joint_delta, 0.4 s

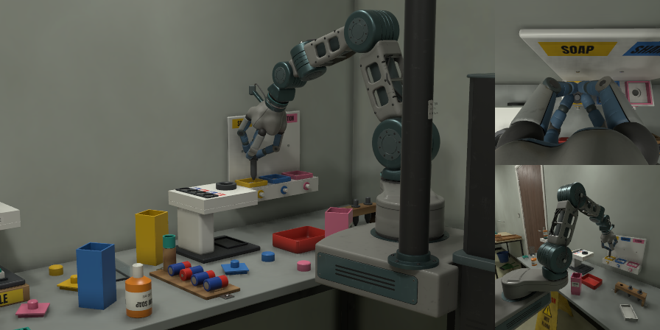R joints 51 -48 16 103 0 25 136, 691 -163 225, 59 -4 -80, -62 -66 -43, 12, tips 0 -10 156, 12 0 156, 0 21 157, -21 0 156. Torso joints 567. Base. Camera -803 1274 528, 71 -68 -16, -69 -72 -1

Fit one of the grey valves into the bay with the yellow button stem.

R517476559490508446502496t500501499i498500499m500498499r502500499 B500500500
